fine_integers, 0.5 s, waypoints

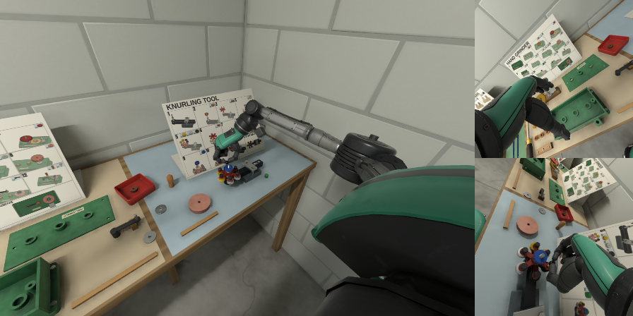R 534 -357 940, 0 0 -100, 40 92 0, 2, tips 18 34 107, 19 56 108, 6 44 68, -10 42 60, -22 40 54. L 439 264 1102, 0 0 -100, -100 0 0, 96, tips 15 12 123, 21 -106 124, 4 -106 125, -13 -107 122, -28 -104 102. Base. Head -38 34. Camera 101 -54 1368, 61 -50 -61, -61 -79 4
53422,-35698,94024,-6419,-30715,-15,156,1759,3354,10696,1917,5594,10846,648,4426,6776,-961,4156,5963,-2180,4015,5447,43917,26375,110198,22212,-22202,-8,9600,1511,1202,12308,2107,-10567,12423,402,-10621,12530,-1250,-10690,12154,-2810,-10438,10221,0,0,0,-6572,5978

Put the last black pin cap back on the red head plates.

53675,-36055,92131,-6428,-30713,-10,54,1759,3676,10573,1957,5184,10606,648,4429,6811,-967,4153,5918,-2161,4014,5465,43905,26374,110208,22214,-22204,-4,9600,1511,1202,12308,2107,-10567,12423,402,-10621,12530,-1250,-10690,12154,-2810,-10438,10221,3,3,2,-6544,5971
